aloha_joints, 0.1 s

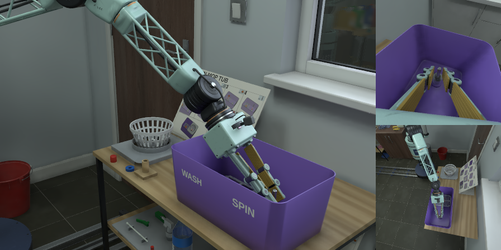R joints -13 69 64 -74 14 87, 1242 187 103, 70 -9 -71, -12 -99 1, 30. Torso joints 140. Base. Camera 1551 -758 691, -48 79 -37, 85 52 1
[-0.219, 1.205, 1.112, -1.297, 0.249, 1.527, 0.17, 0.140, 0.000, 0.000, 0.000]

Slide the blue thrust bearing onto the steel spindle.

[-0.219, 1.158, 1.160, -1.266, 0.241, 1.487, 0.17, 0.140, 0.000, 0.000, 0.000]
